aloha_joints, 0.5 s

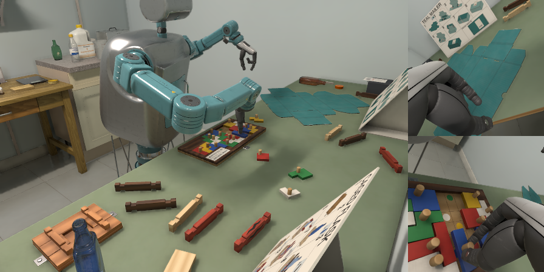R joints 85 30 -80 101 98 -65 -43, 443 -23 827, 1 -1 -100, -30 96 -1, 2, tips 15 34 124, 16 57 126, 7 44 68. L joints 143 111 -103 133 82 -83 22, 381 440 974, 0 0 -100, -100 0 0, 12, tips 15 -27 125, 15 -66 126, 6 -44 74. Torso joints 201. Base. Camera 657 -1071 1310, -30 85 -43, 95 32 -3
[2.490, 1.945, -1.800, 2.317, 1.431, -1.445, 0.384, 0.13, 0.015, -0.027, 0.125, 0.015, -0.066, 0.126, 0.006, -0.044, 0.074, 1.476, 0.525, -1.403, 1.766, 1.711, -1.131, -0.745, 0.02, 0.015, 0.034, 0.124, 0.016, 0.057, 0.126, 0.007, 0.044, 0.068, 0.201, 0.000, 0.000, 0.000]

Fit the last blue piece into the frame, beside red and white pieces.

[2.490, 1.945, -1.801, 2.317, 1.431, -1.445, 0.383, 0.13, 0.015, -0.027, 0.125, 0.015, -0.066, 0.125, 0.007, -0.044, 0.075, 1.466, 0.514, -1.415, 1.743, 1.700, -1.136, -0.754, 0.00, 0.016, 0.038, 0.123, 0.017, 0.052, 0.124, 0.006, 0.043, 0.069, 0.201, 0.000, 0.000, 0.000]
